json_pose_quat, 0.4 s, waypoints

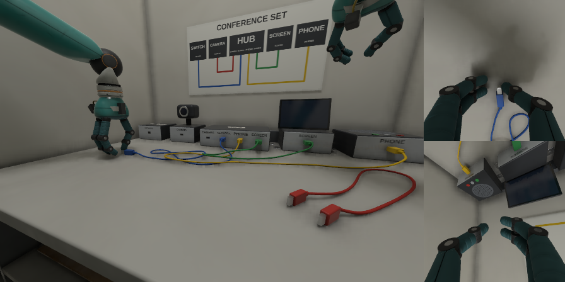R 682 13 1120, 77 -13 -63, 17 99 0, 20, tips 0 -19 145, 12 18 147, -12 18 147. L 323 539 873, -1 1 -100, 94 34 -1, 23, tips 0 21 145, 12 -19 147, -12 -20 147. Base. Head 38 12. Camera 172 57 983, 77 60 -21, 62 -79 0
{"right": {"position": [0.682, 0.013, 1.120], "rotation": [0.431, 0.077, 0.898, -0.036], "gripper": 0.020, "thumb": [0.000, -0.019, 0.145], "index": [0.012, 0.018, 0.147], "middle": [-0.012, 0.018, 0.147]}, "left": {"position": [0.323, 0.539, 0.873], "rotation": [0.008, -0.572, -0.820, -0.001], "gripper": 0.023, "thumb": [0.000, 0.021, 0.145], "index": [0.012, -0.019, 0.147], "middle": [-0.012, -0.020, 0.147]}, "base": [0.000, 0.000, 0.000], "head": [0.664, 0.211]}

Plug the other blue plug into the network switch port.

{"right": {"thumb": [0.000, -0.019, 0.144], "index": [0.012, 0.018, 0.146], "middle": [-0.012, 0.018, 0.146]}, "left": {"position": [0.323, 0.538, 0.903], "rotation": [0.009, -0.515, -0.857, 0.004], "gripper": 0.020, "thumb": [0.000, 0.020, 0.146], "middle": [-0.012, -0.018, 0.147]}}
